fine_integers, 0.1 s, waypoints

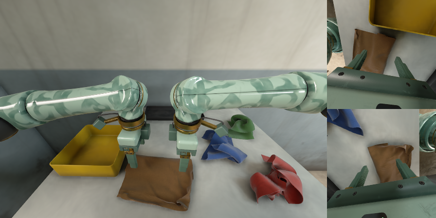R 451 -60 930, 1 0 -100, -100 8 -1, 80. L 464 86 927, 0 1 -100, 100 -8 0, 80. Base. Head 0 32. Camera 226 0 1243, 85 0 -52, 0 -100 0
45129,-5992,93038,-21190,23030,-74,7993,46411,8588,92727,-23093,-21221,-88,7984,0,0,0,-2,5513

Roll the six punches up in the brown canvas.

45198,-5908,92394,-21175,23012,-27,8493,46479,8541,92090,-23089,-21220,-67,8484,4,18,-3,-23,5509
